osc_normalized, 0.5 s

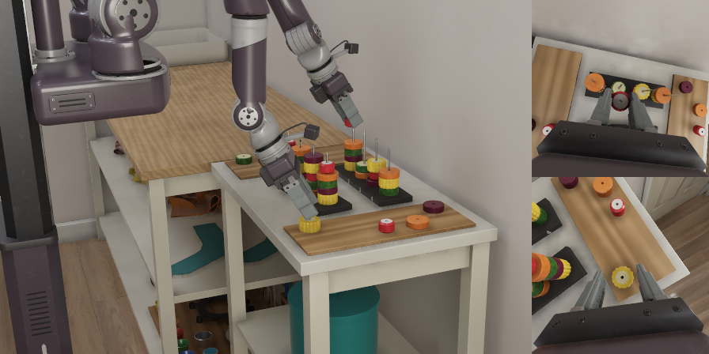R 388 -197 58, 47 -18 -87, -36 -93 0, 56. L 580 30 159, 50 0 -87, 2 -100 1, 31. Base. Camera -131 -1592 638, 28 90 -33, 95 -31 -4

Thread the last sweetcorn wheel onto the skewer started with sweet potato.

[0.005, 0.002, -0.179, 0.000, 0.000, 0.000, -0.19, 0.180, 0.001, -0.053, 0.000, 0.000, 0.000, 0.39, 0.000, 0.000, 0.000]
